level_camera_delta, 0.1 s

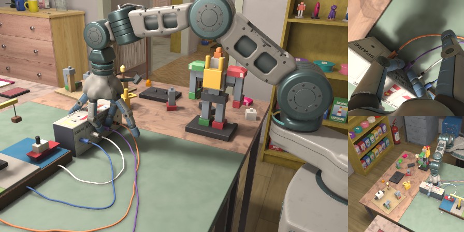R -191 402 812, -4 100 2, -41 0 -91, 16, tips 0 -18 157, 107 0 151, 0 17 157, -117 0 144. Base. Camera 460, 1 41 91, 100 -3 0

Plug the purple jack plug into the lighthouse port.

R500500500500500500503t500499500i513500491m500503500r494500495 B500500500
